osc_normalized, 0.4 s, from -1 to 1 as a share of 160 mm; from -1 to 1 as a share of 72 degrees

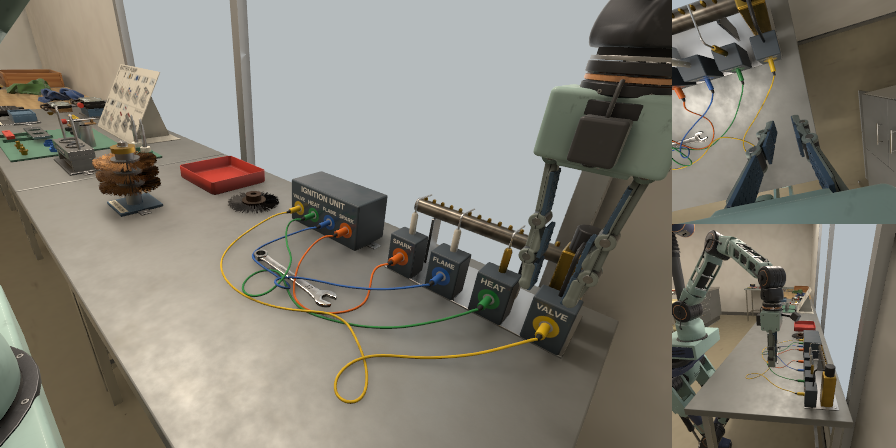R 500 -266 187, 0 -1 -100, -1 -100 1, 28. Base. Camera 115 -306 390, 66 60 -45, 69 -72 5

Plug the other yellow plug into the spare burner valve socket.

done
